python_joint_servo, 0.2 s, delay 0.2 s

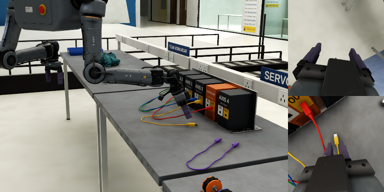R joints -13 2 43 98 -8 -65 26, 306 -590 57, 23 -35 -91, -84 -55 0, 25. L joints -30 -1 6 129 16 -99 -22, 251 301 122, 0 0 -100, 0 -100 0, 94. Torso joints 624. Base. Camera -1152 -1352 587, 79 56 -26, 57 -82 0
right.servo_j([-0.232, 0.041, 0.742, 1.707, -0.140, -1.136, 0.448])
right.gripper.move(0.025)
left.servo_j([-0.527, -0.010, 0.104, 2.245, 0.286, -1.726, -0.378])
left.gripper.move(0.094)
torso.move(0.624)
base.move(0.000, 0.000, 0.000)

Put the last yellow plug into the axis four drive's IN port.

right.servo_j([-0.226, 0.062, 0.718, 1.631, -0.114, -1.083, 0.447])
right.gripper.move(0.024)
